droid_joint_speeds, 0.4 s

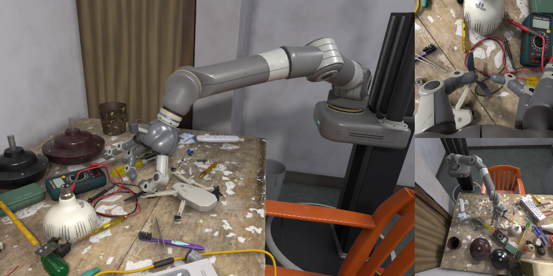R joints -65 70 -54 52 48 58 40, 687 604 56, 36 34 -87, 79 -61 8, 27, tips 0 -26 157, 30 124 157, 0 24 161, -30 124 157. Torso joints 622. Camera 405 1232 473, 15 -91 -39, -98 -18 5

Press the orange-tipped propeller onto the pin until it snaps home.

[0.00, 0.00, 0.00, 0.01, 0.01, -0.01, -0.01, 0.82, 0.000, 0.000, 0.000, 0.000, 0.000, 0.000, 0.000, 0.000, 0.000, 0.000, 0.000, 0.000, 0.000]
